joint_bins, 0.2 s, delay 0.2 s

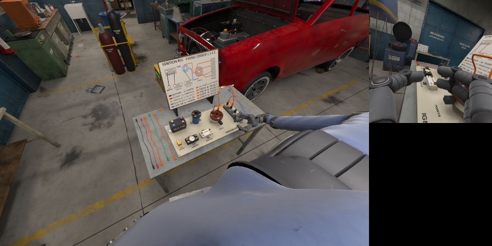R joints -9 75 -39 72 24 92 141, 467 -635 989, 22 98 3, 95 -22 22, 26, tips 0 -25 159, 15 23 160, -15 24 160. Torso joints 915. Base. Camera 118 -41 1724, 56 -26 -79, -43 -90 0

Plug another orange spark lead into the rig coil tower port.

128 128 128 127 128 129 128 44 128 128 128 128 128 128 128 128 128 128 122 140 127
